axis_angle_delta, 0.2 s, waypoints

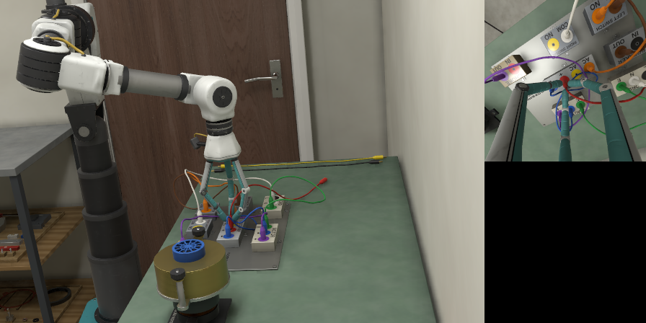R 428 -523 63, 0 0 -100, 93 37 -1, 13, tips 0 -13 199, 11 7 199, -11 7 199. Base. Camera 516 -1955 664, -3 95 -31, 99 0 -11

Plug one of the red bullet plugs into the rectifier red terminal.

position: 0.0 0.0 0.0; gripper: 0.8; thumb: 0.0 0.5 0.0; index: -0.3 -0.2 0.0; middle: 0.4 -0.2 0.0
base: 0.0 0.0 0.0
